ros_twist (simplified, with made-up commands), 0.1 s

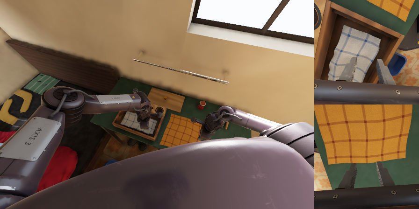R 262 -346 96, 0 1 -100, 78 -62 0, 41. L 418 -34 97, 0 0 -100, -95 31 0, 41. Base. Camera 119 -22 851, 49 -14 -86, -27 -96 0

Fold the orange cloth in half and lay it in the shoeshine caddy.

right_twist: {linear: {x: 0.057, y: 0.058, z: 0.004}, angular: {x: 0.01, y: 0.01, z: 0.16}}
right_gripper: {position: 0.041}
left_twist: {linear: {x: 0.000, y: 0.000, z: 0.000}, angular: {x: 0.00, y: 0.00, z: 0.00}}
left_gripper: {position: 0.041}
cmd_vel: {linear: {x: 0.001, y: -0.009}, angular: {z: -0.19}}
